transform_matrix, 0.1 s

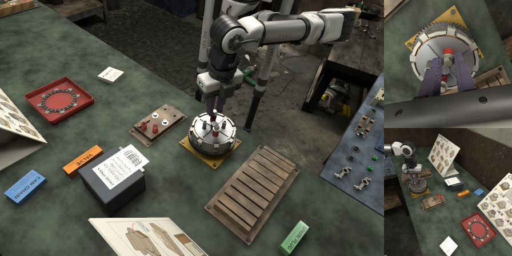R 674 56 120, 0 1 -100, -76 65 0, 21. Base. Camera 1192 152 610, -64 -20 -74, -36 93 7
matrix: -0.652 -0.759 0.000 0.674 -0.759 0.652 0.006 0.056 -0.004 0.004 -1.000 0.120; gripper: 0.021
base: 0.000 0.000 0.000

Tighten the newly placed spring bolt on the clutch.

matrix: -0.176 -0.984 0.000 0.674 -0.984 0.176 -0.003 0.056 0.003 0.000 -1.000 0.120
